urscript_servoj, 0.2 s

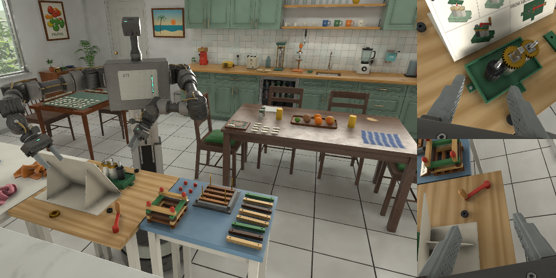R joints 84 61 -85 85 -56 22 -122, 606 -369 318, 31 59 -75, 88 -47 -1, 65. L joints 75 8 -100 132 -57 -45 -59, 320 -68 223, 17 -59 -79, -96 -27 0, 54. Torso joints 913. Base. Camera 1773 51 880, -90 19 -40, 21 98 -1
servoj([1.4705, 1.0704, -1.4822, 1.4922, -0.9722, 0.3821, -2.1235]) # right
rq_move(104) # right
servoj([1.3113, 0.1476, -1.7532, 2.3014, -0.9958, -0.7888, -1.0229]) # left
rq_move(129) # left
set_torso([0.913])
set_base([0.000, 0.000, 0.0000])

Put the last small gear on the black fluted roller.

servoj([1.4114, 1.0580, -1.5429, 1.3796, -0.9499, 0.4596, -2.3127]) # right
servoj([1.3106, 0.1496, -1.7526, 2.3013, -0.9944, -0.7878, -1.0257]) # left
set_base([0.000, 0.000, 0.0001])
